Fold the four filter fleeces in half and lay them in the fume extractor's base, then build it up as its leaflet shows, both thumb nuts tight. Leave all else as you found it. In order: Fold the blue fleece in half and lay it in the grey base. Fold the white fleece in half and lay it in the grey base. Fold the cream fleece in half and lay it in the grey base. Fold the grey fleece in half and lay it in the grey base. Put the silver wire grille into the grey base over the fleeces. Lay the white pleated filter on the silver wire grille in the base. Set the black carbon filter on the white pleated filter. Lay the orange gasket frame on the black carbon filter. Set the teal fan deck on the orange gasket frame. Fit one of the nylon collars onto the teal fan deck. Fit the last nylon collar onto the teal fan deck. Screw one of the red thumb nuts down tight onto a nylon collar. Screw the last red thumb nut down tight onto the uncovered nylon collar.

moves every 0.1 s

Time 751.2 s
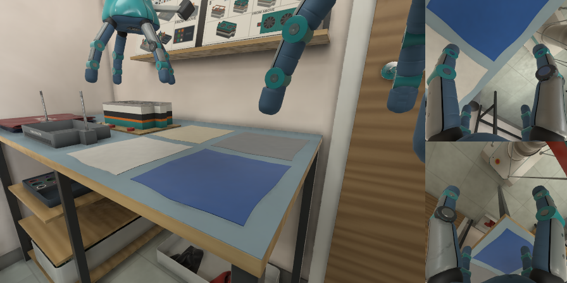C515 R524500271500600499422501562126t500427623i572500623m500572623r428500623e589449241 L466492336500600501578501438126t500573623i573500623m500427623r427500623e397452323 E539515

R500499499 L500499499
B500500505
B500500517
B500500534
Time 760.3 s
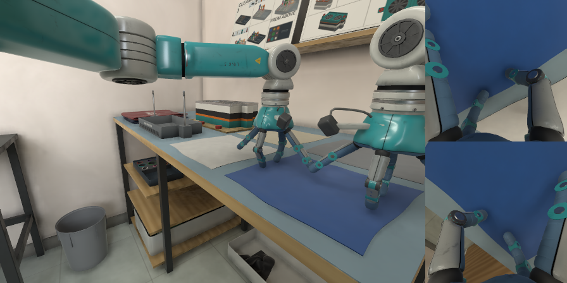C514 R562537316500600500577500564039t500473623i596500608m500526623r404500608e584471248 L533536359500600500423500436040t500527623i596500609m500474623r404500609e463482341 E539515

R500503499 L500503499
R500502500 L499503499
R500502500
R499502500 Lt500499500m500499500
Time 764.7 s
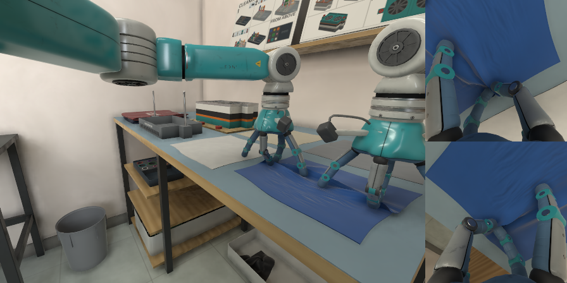C514 R562539316500600500577500564000t500492621i576500622m500504618r425500622e584473248 L534538359500600500423501436000t500499620i580500620m500485620r420500620e463483341 E539515

Lr501500500
Li498500501
Li498500501r502500501
Lr503500501
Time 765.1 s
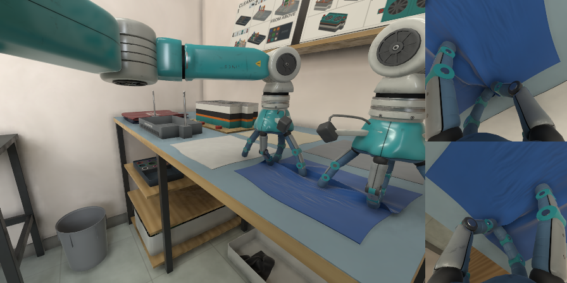C514 R562539316500600500577500564000t500492621i576500622m500504618r425500622e584473248 L534538359500600500423501436000t500499620i577500621m500485620r421500620e463483341 E539515

R500501500 L499501500
R500496500 L499496500
R501489500 L500489501r503500501
R500481500 L500480501t500483486
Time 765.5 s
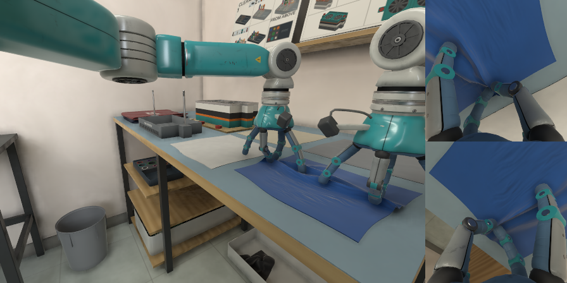C514 R562536316500600500577500564000t500492621i576500622m500504618r425500622e584471248 L533535359500600500423500436000t500499620i576500622m500485620r424500621e463482341 E539515

R499475499 L499475500
R499474499 L499474499
R500474499 L500474500
R500475499 L500474500
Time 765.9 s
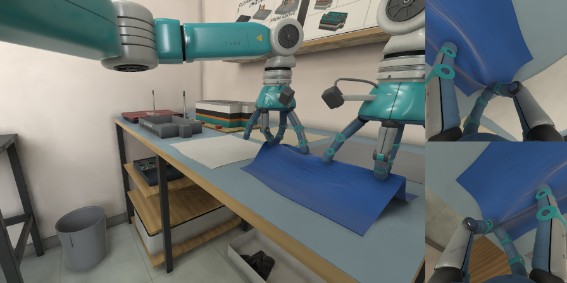C514 R562525316500600500577500564000t500492621i576500622m500504618r425500622e584466247 L534524359500600500423500436000t500499620i576500622m500485620r425500622e463477341 E539515

R500475499 L499475500
R500475500 L500475500
R500474500 L500475500
R500475499 L500474499
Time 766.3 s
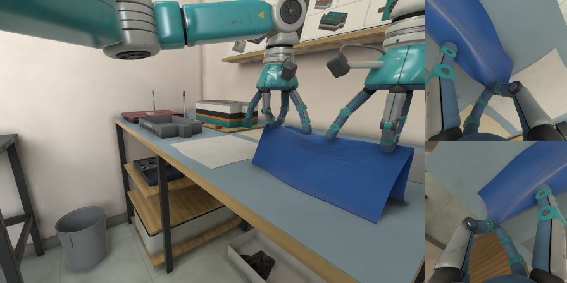C514 R562515316500600500577500564000t500492621i576500622m500504618r425500622e584461247 L533514359500600500423500436000t500499620i576500622m500485620r425500622e464471341 E539515

R500475499 L499474499
R500475499e497486498 L500475500
R500474499e496484498 L500475500
R500475499 L499475500
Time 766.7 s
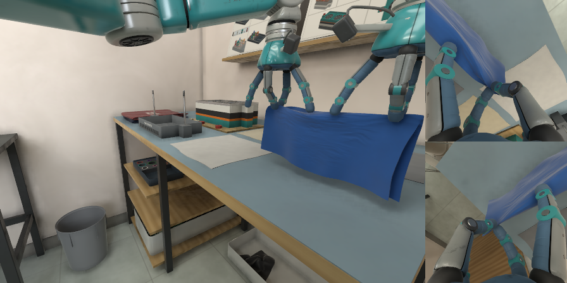C514 R562506316500600500577500564000t500492621i576500622m500504618r425500622e582455246 L534505359500600500423500436000t500499620i576500622m500485620r425500622e465466340 E539515

R499477499 L499476500
R499482500 L499481500499499500500
R499487500 L500487499
L500494499
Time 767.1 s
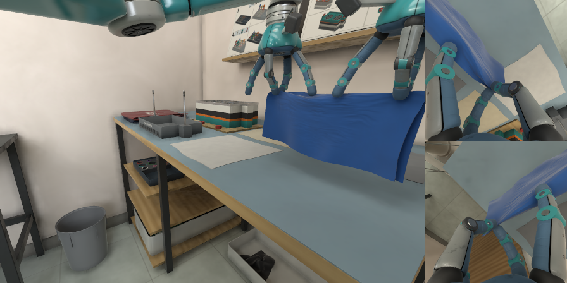C514 R562498316500600500577500564000t500492621i576500622m500504618r425500622e581451246 L533497359500600499423500436000t500499620i576500622m500485620r425500622e466462340 E539515

hold
hold
hold
hold
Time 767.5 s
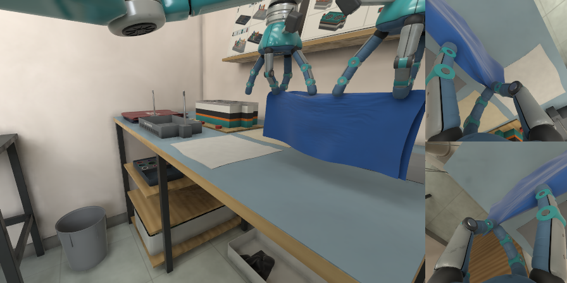C514 R562498316500600500577500564000t500492621i576500622m500504618r425500622e580451246 L533497359500600499423500436000t500499620i576500622m500485620r425500622e466462340 E539515

hold
R500498499
hold
hold
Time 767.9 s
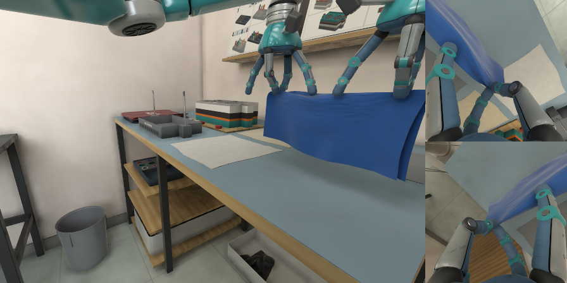C514 R562498316500600500577500564000t500492621i576500622m500504618r425500622e581451246 L534497359500600499423500436000t500499620i576500622m500485620r425500622e466462340 E539515

hold
hold
hold
hold
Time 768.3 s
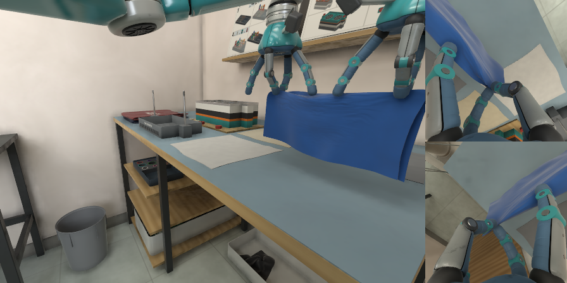C514 R562498316500600500577500564000t500492621i576500622m500504618r425500622e581451246 L534497359500600499423500436000t500499620i576500622m500485620r425500622e466462340 E539515

hold
hold
hold
hold
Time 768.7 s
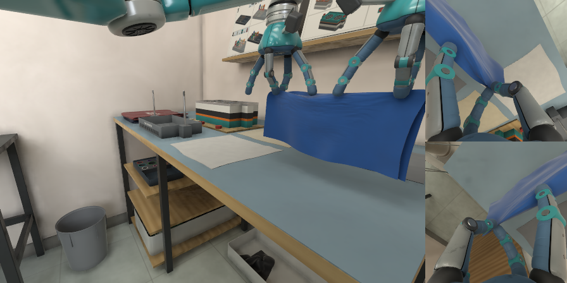C514 R562498316500600500577500564000t500492621i576500622m500504618r425500622e581451246 L534497359500600499423500436000t500499620i576500622m500485620r425500622e466462340 E539515

hold
hold
Lr504500502
Lr508500502
